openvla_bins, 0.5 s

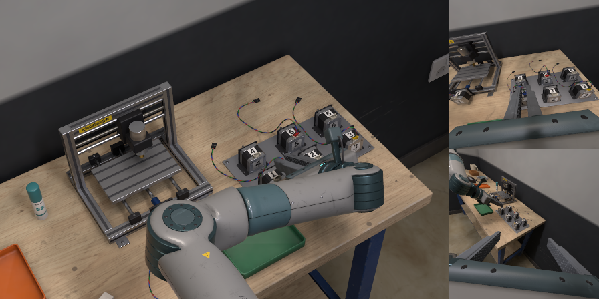R 547 -130 1405, -79 13 60, 27 -80 53, 128. L 120 25 1491, -43 -15 89, 85 -41 34, 13. Camera 1236, -2 -66 -75

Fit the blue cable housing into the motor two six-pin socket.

128 128 128 128 128 128 255 173 109 150 128 128 128 14
